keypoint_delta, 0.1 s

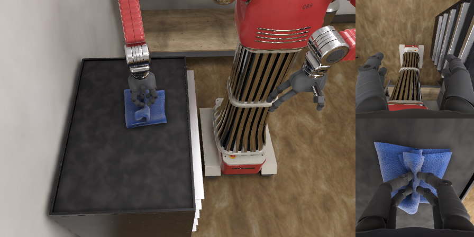R -128 865 653, 0 100 0, 98 0 19, 3, tips 18 -8 146, 18 11 146, -18 9 147, -18 -10 146. L 365 716 526, 0 100 0, -100 0 -3, 126, tips 18 74 147, 18 -74 147, -18 -74 147, -18 74 147. Camera 908, 0 84 55, 100 0 0

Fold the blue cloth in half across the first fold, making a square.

R500500500453500490546500509t500470500i500527500m500529500r500472501 L500500500
